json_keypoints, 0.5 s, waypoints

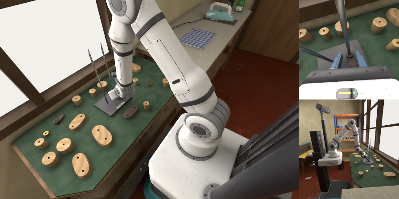R 576 -43 823, 68 -20 -71, -28 -96 0, 42. Base. Camera 48 319 1443, 40 -53 -75, -81 -58 -2
{"arm": {"points": [495.0, -18.8, 907.8, 585.0, -13.0, 822.8, 567.5, -72.5, 822.9]}, "base": [0.0, 0.0, 0.000]}

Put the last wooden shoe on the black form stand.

{"arm": {"points": [474.2, 81.1, 933.2, 564.8, 91.0, 849.3, 550.2, 30.8, 849.3]}}
